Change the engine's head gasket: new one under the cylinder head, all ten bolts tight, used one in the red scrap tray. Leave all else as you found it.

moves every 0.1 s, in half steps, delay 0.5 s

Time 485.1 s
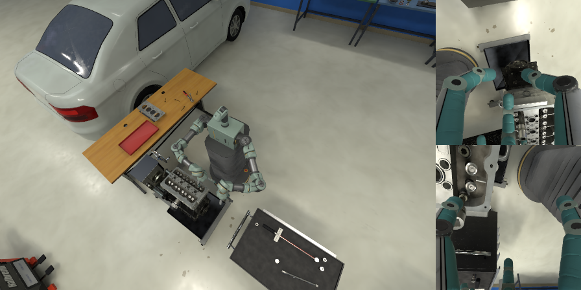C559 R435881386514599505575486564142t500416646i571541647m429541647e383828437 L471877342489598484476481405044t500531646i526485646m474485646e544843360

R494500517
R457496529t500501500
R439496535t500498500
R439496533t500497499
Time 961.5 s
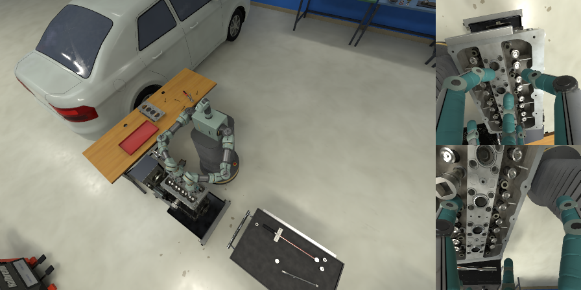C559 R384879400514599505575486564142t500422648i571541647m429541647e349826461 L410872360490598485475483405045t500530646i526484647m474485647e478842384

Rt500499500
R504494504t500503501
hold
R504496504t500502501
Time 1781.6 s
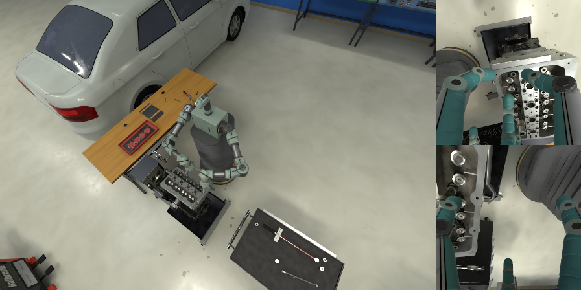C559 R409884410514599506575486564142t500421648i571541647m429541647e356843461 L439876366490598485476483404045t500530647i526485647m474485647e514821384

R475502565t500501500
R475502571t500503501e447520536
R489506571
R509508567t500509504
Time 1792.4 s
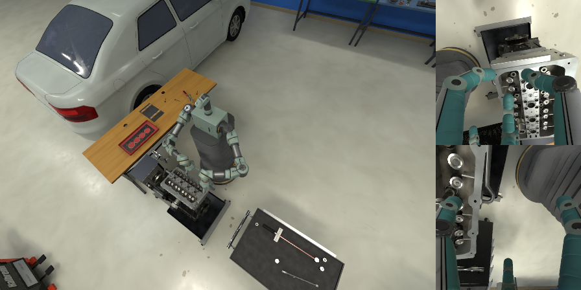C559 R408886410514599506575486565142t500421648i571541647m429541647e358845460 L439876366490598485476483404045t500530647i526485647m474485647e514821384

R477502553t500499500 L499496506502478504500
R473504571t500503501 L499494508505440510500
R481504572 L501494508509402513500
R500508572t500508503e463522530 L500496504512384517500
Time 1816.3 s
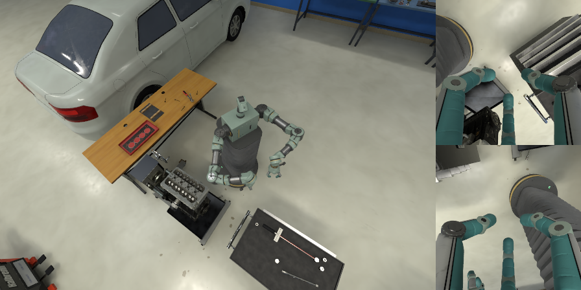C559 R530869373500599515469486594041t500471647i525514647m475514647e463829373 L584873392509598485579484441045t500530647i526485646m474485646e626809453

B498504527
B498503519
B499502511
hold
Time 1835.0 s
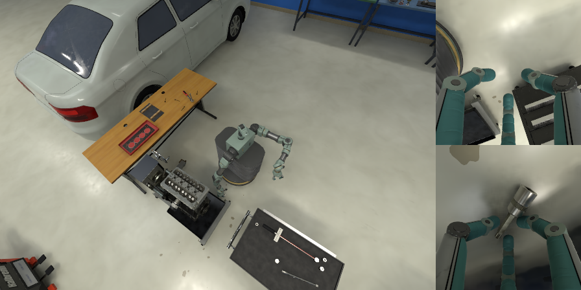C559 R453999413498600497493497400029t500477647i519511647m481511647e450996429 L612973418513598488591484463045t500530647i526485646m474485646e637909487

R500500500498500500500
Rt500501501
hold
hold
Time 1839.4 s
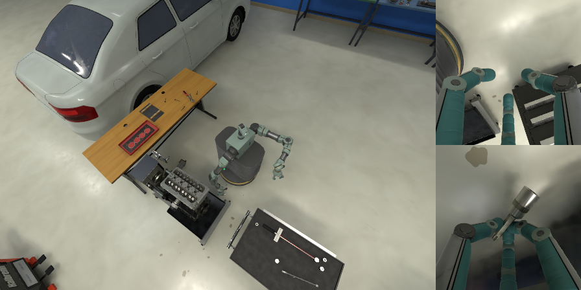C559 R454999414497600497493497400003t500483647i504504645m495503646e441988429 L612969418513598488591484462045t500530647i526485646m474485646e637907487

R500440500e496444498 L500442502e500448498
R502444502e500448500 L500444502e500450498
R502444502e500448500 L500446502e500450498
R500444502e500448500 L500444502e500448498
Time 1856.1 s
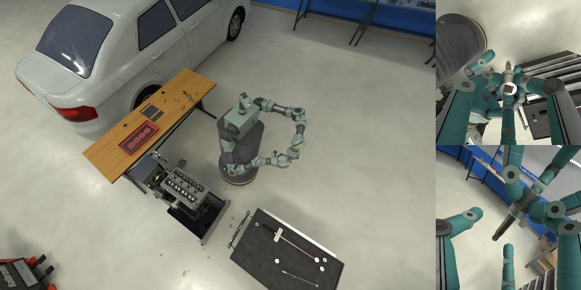C559 R612856412600503497497494400082t500446647i539524647m460523647e498897414 L613842413503600500592498462017t500517646i515491645m486492645e627790482

Rt500499500i500499501
Ri494496504
Ri492495506
Ri490494506
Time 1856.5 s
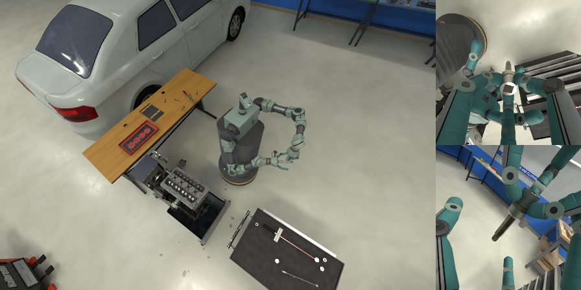C559 R612856412600503497497494400142t500419647i586549638m429541646e498897414 L613843413503600500592498462017t500517646i515491645m486492645e627790482

Ri490494506
Ri490494505
R492498505i492495504
R478496504i493495502
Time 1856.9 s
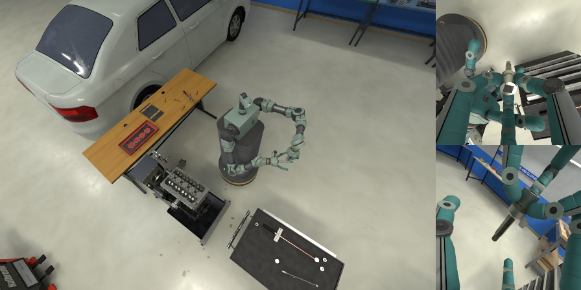C559 R612856412600503497497494400142t500418647i584548640m429541646e498897414 L613843413503600500592497462017t500517646i515491645m486492645e627790482

R464496504i495496502
R456494503 Lt500481490i480515487m518514487
R454494505i500499500
R456496505i501500500
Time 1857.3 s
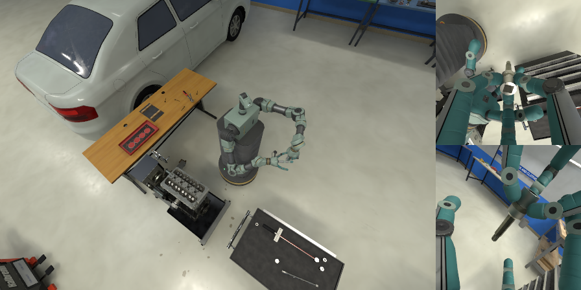C559 R612856412600503497498494400142t500418647i573542646m429541646e498897414 L613843413503600500592497462017t500517646i515491645m486492645e627790482

R464496504i503501499
Ri503502499
hold
hold
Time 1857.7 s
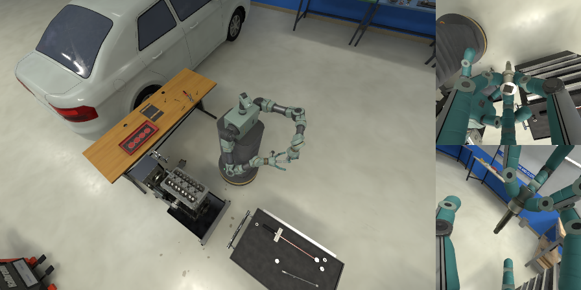C559 R605856412600504497498494400142t500418647i567539648m429541646e492897413 L613842413503600500592497462017t500517646i515492645m486492645e627790482

Lt500482490i482515487m518514488
hold
R480496500
R445494496
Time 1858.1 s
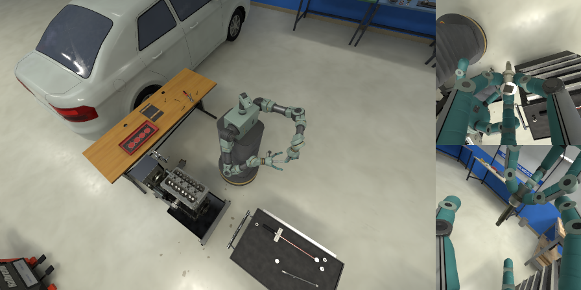C559 R601856412600504497497494400142t500418647i570540647m429541646e487897413 L613842413503600500592497462017t500517646i515492645m486492645e627790482

R417494478 Lt500480489i481514487
R409496459
R415498436
R424498424
R429498415 L501512506498500498500
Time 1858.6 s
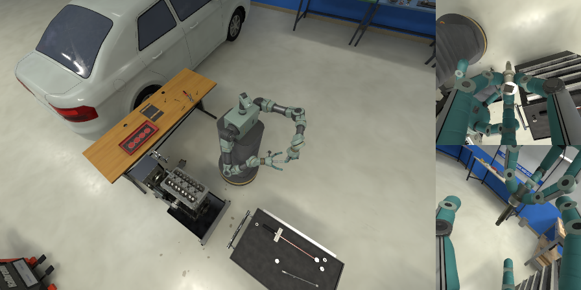C559 R599855412600504497497494400142t500418647i570541647m429541646e487897413 L613843413503600500592498462017t500517646i515492645m486493645e627790482

R431498413 L501538514495500494500
R431498413 L500562520491500491500
R431498415 L501572524489502489500
R444496429 L499574524487502489500
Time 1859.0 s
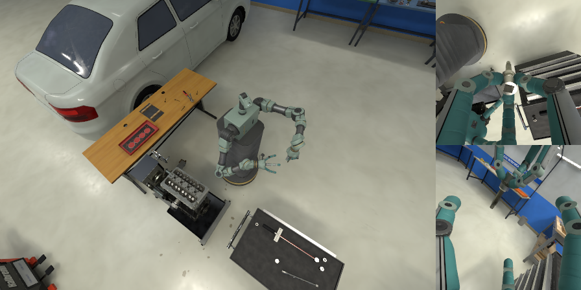C559 R584855404600504497498494400142t500418647i570541647m429541646e468891408 L612842413503600500592497462017t500517646i515492645m486493645e627790482

R465498457 L499574524489502489500
L498562520491502491500
R498498500500500500500 L499538514
hold
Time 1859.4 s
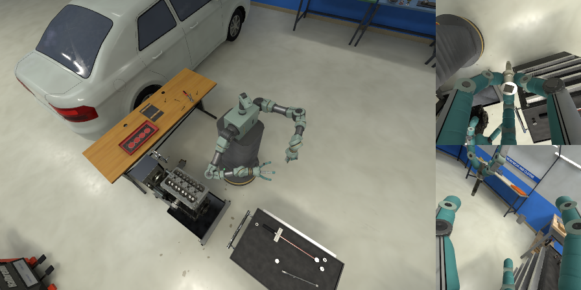C559 R572856388600504498498494400142t500418647i570541647m429541646e448873399 L613850414506600497592493462017t500517646i515492645m486493645e630793483

L498498504498500500500
R499496506
hold
hold
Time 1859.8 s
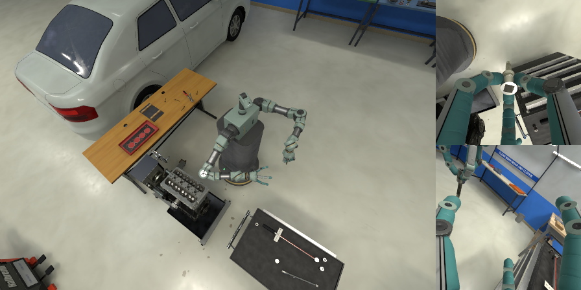C559 R566856381600504497498494400142t500418647i570541647m429541646e438853392 L613863418513599490591485461017t500517646i515492645m486493645e636802487

hold
hold
Li481515487m517514488
R501494506
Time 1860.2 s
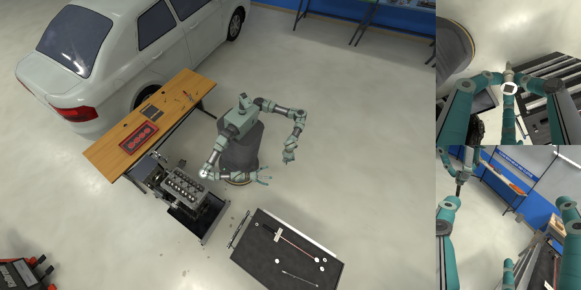C559 R566856380600504497498494400142t500418647i570541647m429541646e438853392 L613863418513599489591484461017t500517646i515492645m486493645e636802488

hold
hold
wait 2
R501498506498500500500
R502504504494500505500
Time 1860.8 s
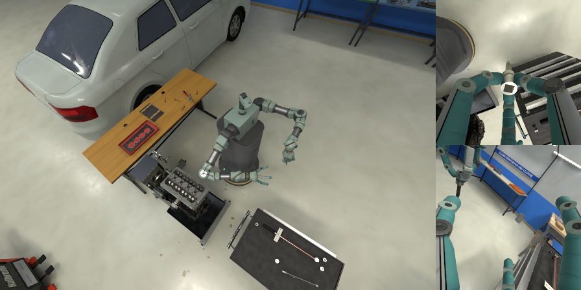C559 R566855381600504497498494400142t500418647i570541647m429541646e438853392 L613863418512599489591484461017t500517646i515492645m486493645e636802488

R508510503489498507500
R512518501481498514500e517502488
R516526500474496517500e523506488
R520536500466492522500e529514487
R523542504461486526500e537512484
R525546507453480529500e542512480
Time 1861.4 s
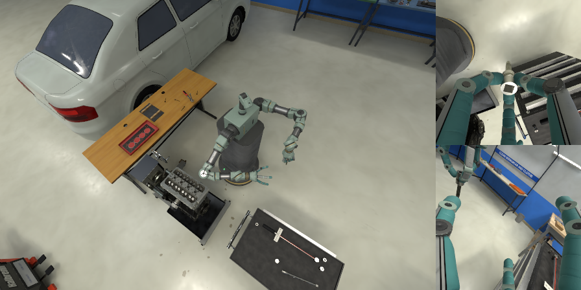C559 R567856381600505497498492400142t500418647i570541647m429541646e438854392 L613863418512599489591484461017t500517646i515492645m486493645e636802488

R528546513447474532500e550514479
R528550519441466534500e556512474 L500498504
R527546525437456535500e561508471 Lm516514489
R521546532435446535500i501500500e567504471
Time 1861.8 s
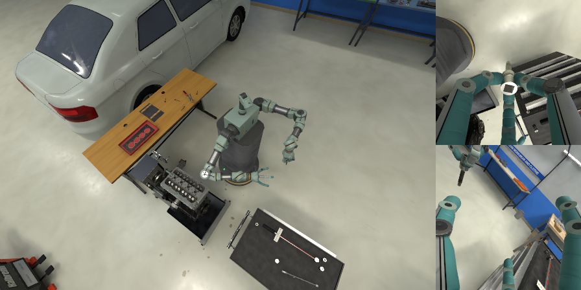C559 R570862380599515499503476403142t500418647i570541647m429541646e442855390 L613863418513599489591484461017t500517646i515492645m486493645e636802488

R518540538431436531500
R512534541428426528500
R507526544428416526500
R498516540430408521500
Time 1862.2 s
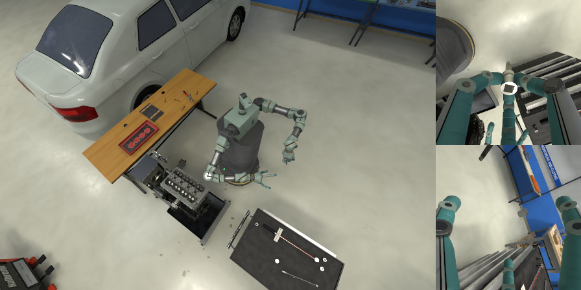C559 R574870382595531506521453414142t500418647i570541647m429541646e448857387 L613863418513599489591484461017t500517646i515492645m486493645e636802488

R494508537432402519500
R487500530435396513500
R482492524439394510500
R480484516443394508500e576458474 Li482515488
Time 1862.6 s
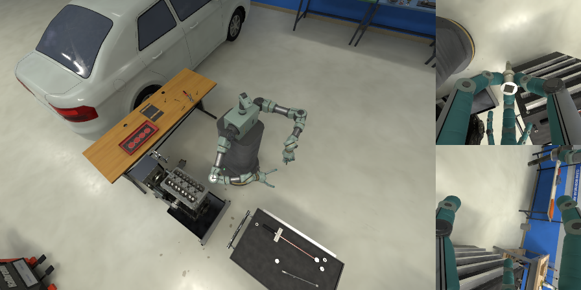C559 R577879388582554520556432452142t500418647i571541647m429541646e459857382 L613863418513599489591484461017t500517646i515492645m486493645e636802488

R477478508448398507500e570448475
R478474500454402505500
R477472494460408504500
R481470490466414504500
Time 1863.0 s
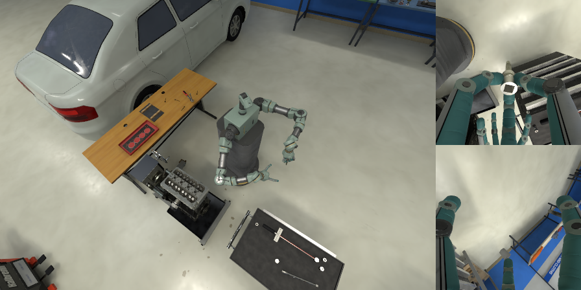C559 R576882394558574534572434520142t500418647i571541647m429541646e472853377 L613863418513599489591484461017t500517646i515492645m486493645e636802488

R483472488470424503500
R487474489476436504500
R489476491480450504500 Li483515488m515513490
R491480493486462503500e524472496
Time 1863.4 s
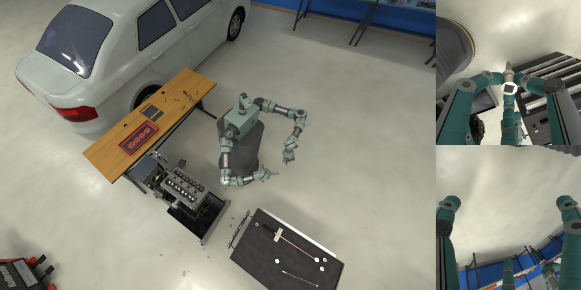C559 R571880396533587536543452576142t500418647i571541647m429541646e484845372 L613863418513599489591484461017t500517646i515492645m486493645e636802488

R493486495492476501500
R498492498496488500500
hold
R500496504
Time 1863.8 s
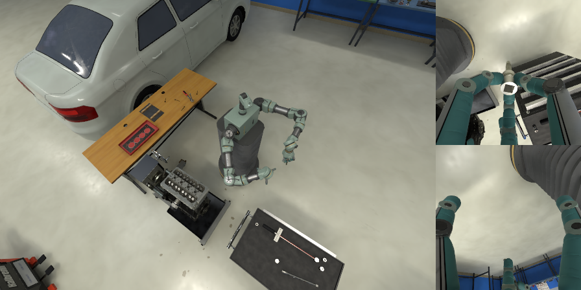C559 R567875393515594530502469595142t500418647i571541647m429541646e491838371 L613863418513599489591484461017t500517646i515492645m486493645e636802488

hold
hold
R498496504498498500500
R498490498496486500500
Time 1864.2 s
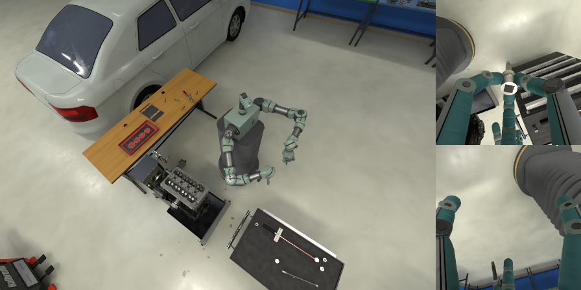C559 R566873391508596527485475596142t500418647i571541647m429541646e493834370 L613863418512599489591484461017t500517646i515492645m486493645e636802488

R495480490488464503500
R492466481482442504500
R494460477478434504500
R494466481482446504500
R497478490490468503500
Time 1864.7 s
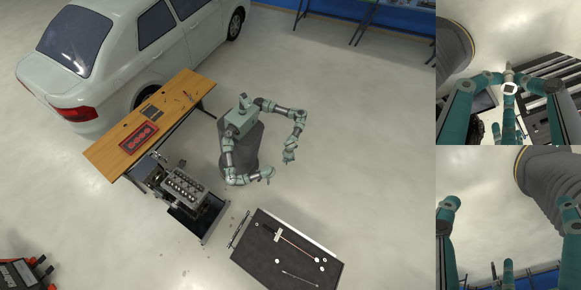C559 R566873391508596526484475596142t500418647i571541647m429541646e494834370 L613863418512599489591484461017t500517646i515492645m486493645e636802488

R498490498
hold
hold
hold
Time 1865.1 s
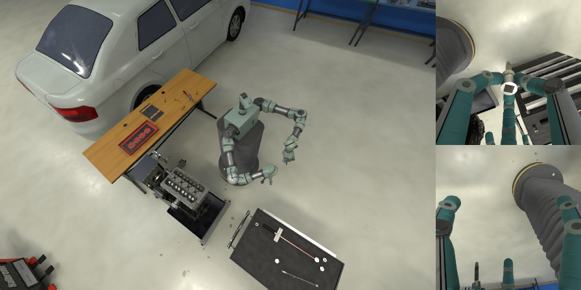C559 R565867387498599517452485586142t500418647i571541647m429541646e498828370 L613863418512599489591484461017t500517646i515492645m486493645e636802488

hold
hold
hold
R500498502
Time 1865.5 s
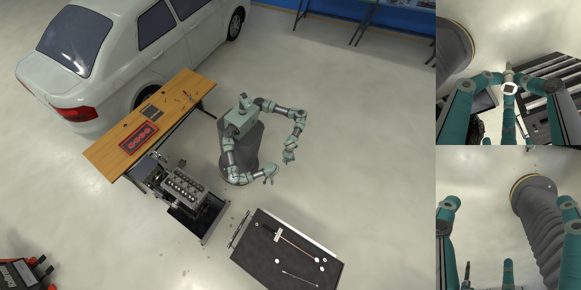C559 R564866386496599515447485584142t500418647i571541647m429541646e499827370 L613863418512599489591484461017t500517646i515492645m486493645e636802488

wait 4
B500500497
B501498491
B501497483
B502495474
B502494466
B503491458
B503490451
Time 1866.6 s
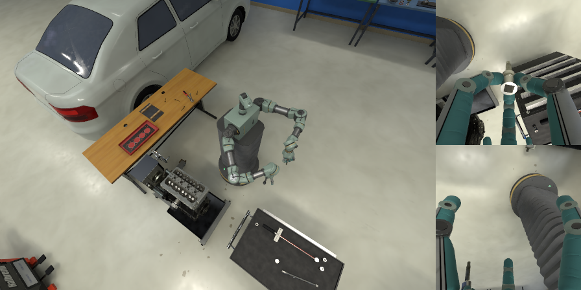C559 R564867386496599515448485584142t500418647i571541647m429541646e498827370 L612863417512599489591484461017t500517646i515492645m486493645e636802486

B503489444
B503488438
B503487432
B504486427
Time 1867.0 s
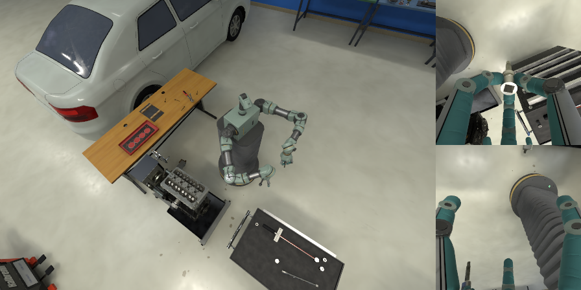C559 R556867382497599515453485587142t500418647i571541647m429541646e490827369 L606863410512599488588484455017t500517646i515492645m486493645e634802478

B504485422
B505484418
B504483414
B505483411
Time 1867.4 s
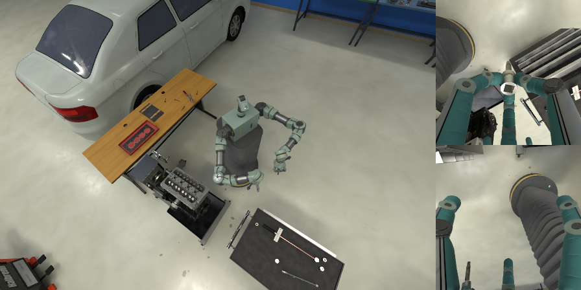C559 R532867373500599515469485594142t500418647i571541647m429541646e460827373 L586863392510599487579484441017t500517646i515492645m486493645e623802451

Li484516488m514513490 B504483409
B505483409
B504482408
B505482409
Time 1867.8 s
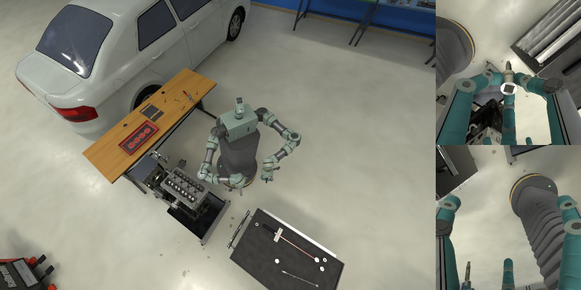C559 R499867367503599515490485598142t500418647i571541647m429541646e429827383 L556863375506599485564484425017t500517646i515492645m486493645e605802424

B504482409
B505483411
B504483413
B505484417
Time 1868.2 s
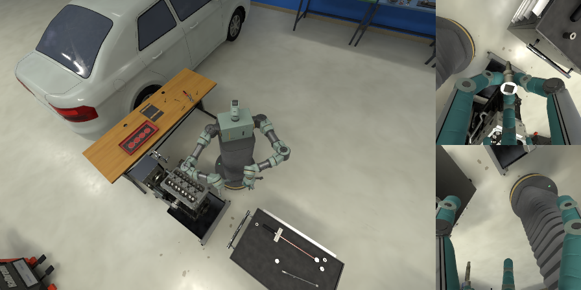C559 R461867370507599514514485598142t500418647i571541647m429541646e397827403 L519863363503599484544484411017t500517646i515493645m486493645e578802398

R504496504 B504485421
B504486426
B503486431
B504487436
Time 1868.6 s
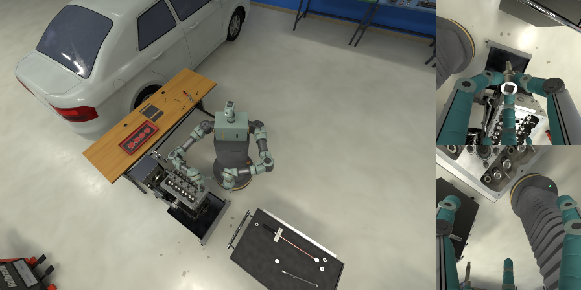C559 R425867382510599511538485591142t500418647i571541647m429541646e372827430 L479863361499599484520484403017t500517646i515493645m486493645e546802381

Lt501479488i483515488 B503489442
B503491449
B503492457
B503493464
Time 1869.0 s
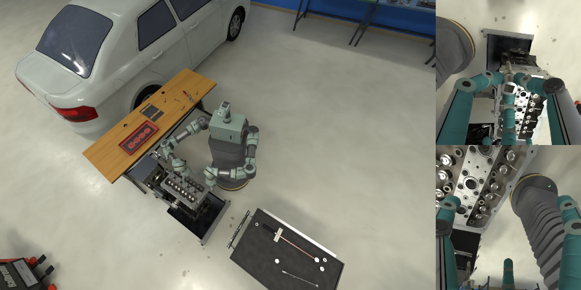C559 R401867397512599509555485582142t500418647i571541647m429541646e359827450 L450863366496599484502484401017t500517646i515493645m486493645e523802374

B502495472
B501496480
B500498489
hold
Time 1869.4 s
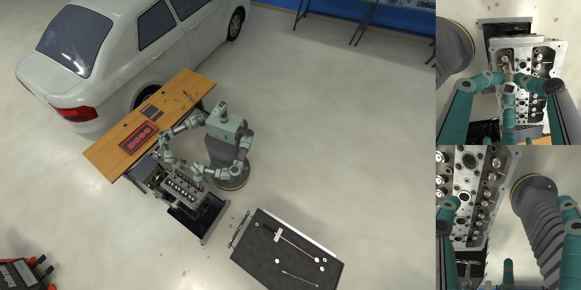C559 R382867414514599507568485572142t500418647i571541647m429541646e350827473 L425863376493599485485484402017t500517646i515493645m486493645e499802371

hold
hold
hold
hold
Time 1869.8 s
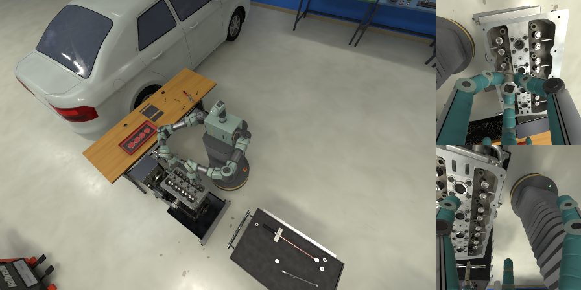C559 R374867424514599506574485566142t500418647i571541647m429541646e346827486 L413863382492599486477484404017t500517646i515493645m486493645e486802370

hold
hold
hold
hold
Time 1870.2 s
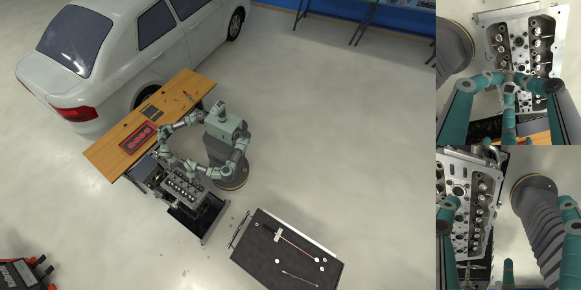C559 R374867424514599506574486566142t500418647i571541647m429541646e347827486 L413863382491599486477484404017t500517646i515493645m486493645e486802370

hold
hold
hold
R499522508500502500500 L500522504
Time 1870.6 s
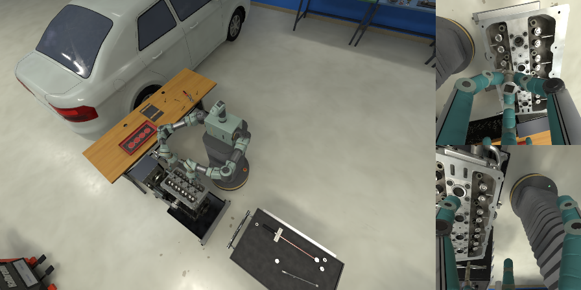C559 R373867424514599506574485566142t500418647i571541647m429541646e346827486 L413863382492599486477484404017t500517646i515493645m486493645e486802371

R497542514500504500500 L497546506500502500500
R497542514 L495568509
L493566507500504500500
R502504502 L496548504
L502528502
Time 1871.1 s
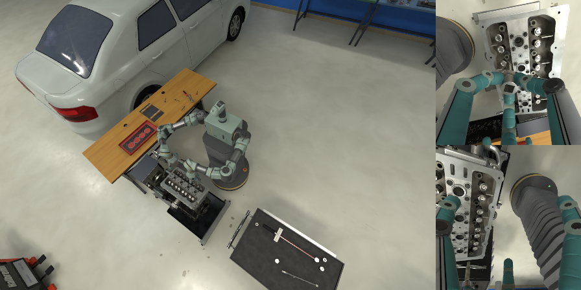C559 R374867424514599506574485566142t500418647i571541647m429541646e346827486 L413863382492599486477484404017t500517646i515493645m486493645e486802371

hold
hold
hold
hold
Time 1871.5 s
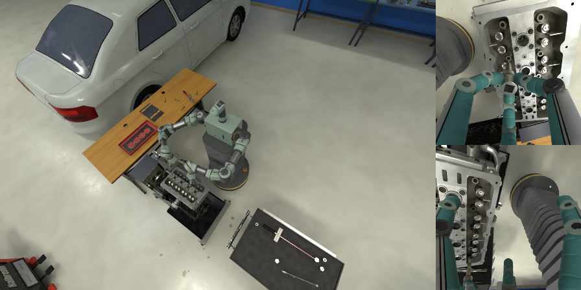C559 R373873426514599506575485565142t500418647i571541647m429541646e346832489 L411875383492599486475485404017t500517646i515493645m486493645e483811370

hold
hold
L502496502
R502496502
hold
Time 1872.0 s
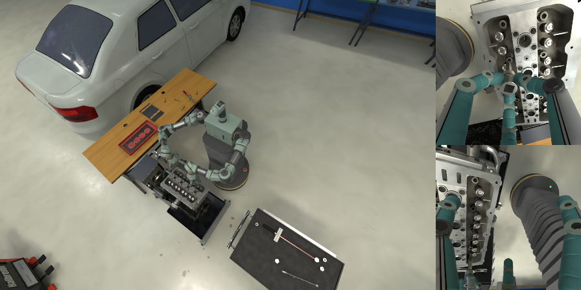C559 R373873426514599506575485565142t500418647i571541647m429541646e346832489 L411877383492599486475484404017t500517646i515493645m486493645e483812370

L502496500
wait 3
L502504502498508500500
L502510502494518499500
L502514502494526499500
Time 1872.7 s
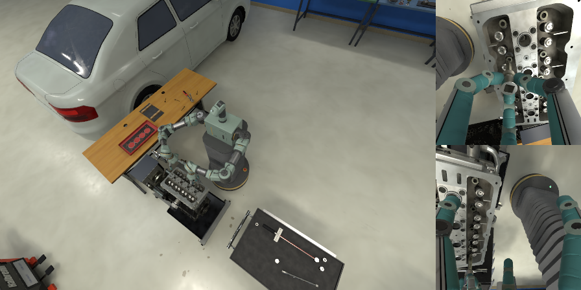C559 R373873426514599506575485565142t500418647i571541647m429541646e346832489 L411877383492599486475484404017t500517646i515493645m486493645e483812370

L502516502494526499500m513513491
L502514500496518500500
L504512500
L504506500
hold
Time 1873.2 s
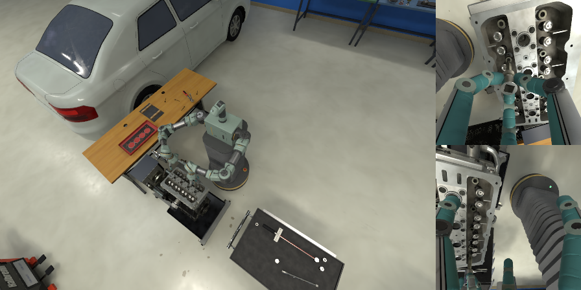C559 R373873426514599506575485565142t500418647i571541647m429541646e346832489 L411878383491599485471483406017t500517646i515493645m486493645e483813370

hold
hold
L502498500
L502500498502500502500
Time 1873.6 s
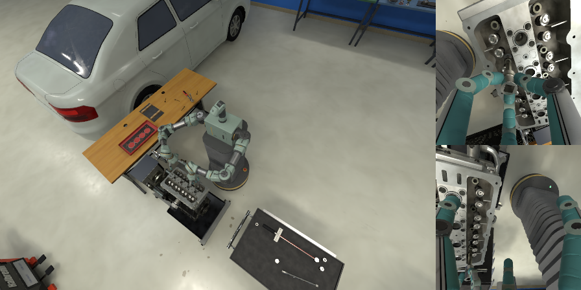C559 R373873426514599506575485565142t500418647i571541647m429541646e346832489 L411881383490598484460481410018t500517646i515493645m486493645e483816370

L502502498
L502504500
L502502500500504500500
L502502502500506500500
L504500500500512498500
L504500502498514498500
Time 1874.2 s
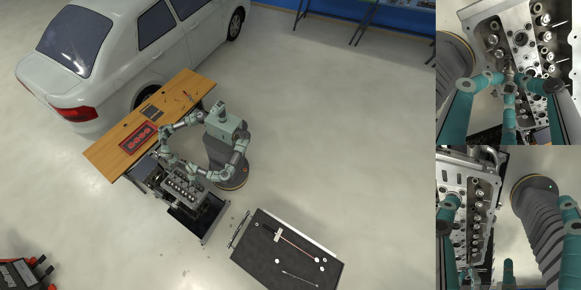C559 R373873426514599506575485565142t500418647i571541647m429541646e346832489 L411881383490598484460481410018t500517646i515493645m486493645e483817370

L504498500498522496500
L504498502498526496500
L504498502498532496500
L504498502496532496500
